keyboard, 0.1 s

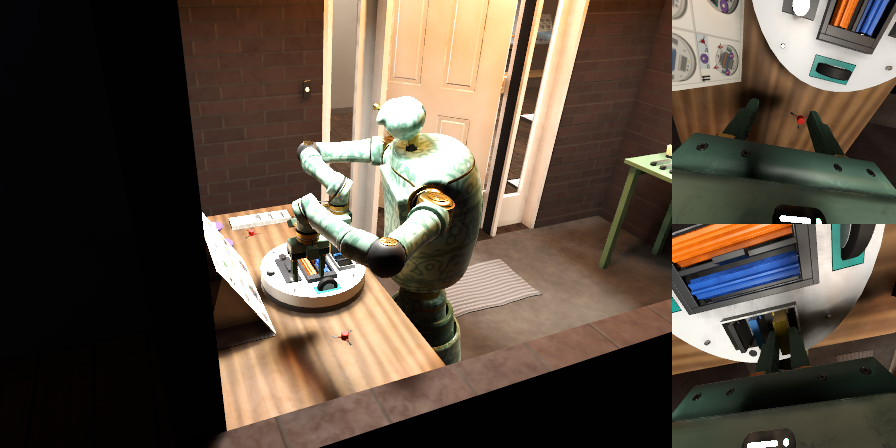R 29 902 1495, 0 100 0, -37 0 93, 15. L -58 844 1216, 0 100 0, 93 0 37, 68. Base. Camera 1022, 1 49 87, 100 -3 0

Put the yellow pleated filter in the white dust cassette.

R> f4 x15
